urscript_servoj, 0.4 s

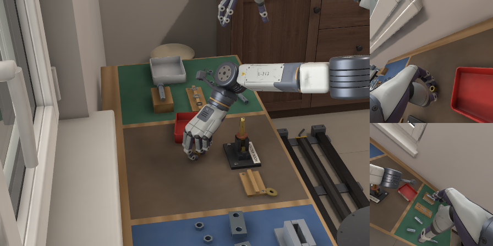R joints 105 38 -73 102 74 -97 61, 559 -132 293, 0 0 -100, 100 0 0, 96, tips 15 -12 123, 21 106 124, 4 106 125, -13 107 122, -28 104 102. L joints 95 8 -114 59 66 -70 94, 730 83 16, 3 0 -100, -84 -54 -2, 16, tips 15 -31 125, 23 -62 125, 6 -62 125, -10 -40 61, -22 -40 55. Torso joints 579. Camera 910 1275 867, -10 -84 -53, -99 14 -3
servoj([1.8410, 0.6557, -1.2751, 1.7880, 1.2941, -1.6897, 1.0727]) # right
rq_move(0) # right
set_thumb([0.015, -0.012, 0.123]) # right
set_index([0.021, 0.106, 0.124]) # right
set_middle([0.004, 0.106, 0.125]) # right
set_ring([-0.013, 0.107, 0.122]) # right
set_little([-0.028, 0.104, 0.102]) # right
servoj([1.6494, 0.1422, -1.9825, 1.0367, 1.1481, -1.2213, 1.6427]) # left
rq_move(211) # left
set_thumb([0.015, -0.031, 0.125]) # left
set_index([0.023, -0.062, 0.125]) # left
set_middle([0.006, -0.062, 0.125]) # left
set_ring([-0.010, -0.040, 0.061]) # left
set_little([-0.022, -0.040, 0.055]) # left
set_torso([0.579])

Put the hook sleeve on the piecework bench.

servoj([1.8411, 0.6562, -1.2749, 1.7889, 1.2942, -1.6898, 1.0730]) # right
servoj([1.6673, 0.1415, -1.9952, 1.0425, 1.1672, -1.2206, 1.6423]) # left
rq_move(194) # left
set_thumb([0.015, -0.026, 0.125]) # left
set_index([0.023, -0.067, 0.125]) # left
set_middle([0.006, -0.067, 0.125]) # left
set_ring([-0.010, -0.040, 0.065]) # left
set_little([-0.022, -0.040, 0.058]) # left
